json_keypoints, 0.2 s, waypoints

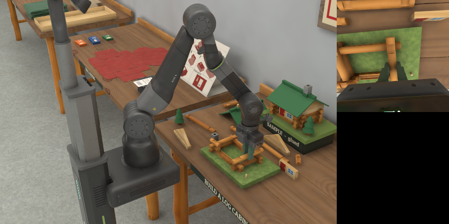R 427 -213 72, 0 0 -100, 4 -100 0, 19. Base. Camera -432 -1228 1036, 39 77 -50, 88 -47 -4
{"arm": {"points": [426.5, -213.0, 191.8, 426.0, -193.8, 71.7, 427.4, -232.5, 71.8]}, "base": [0.0, 0.0, 0.000]}

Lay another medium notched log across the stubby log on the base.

{"arm": {"points": [426.4, -213.6, 183.1, 426.2, -203.8, 63.1, 426.9, -223.8, 63.1]}, "base": [-0.2, -0.2, 0.000]}
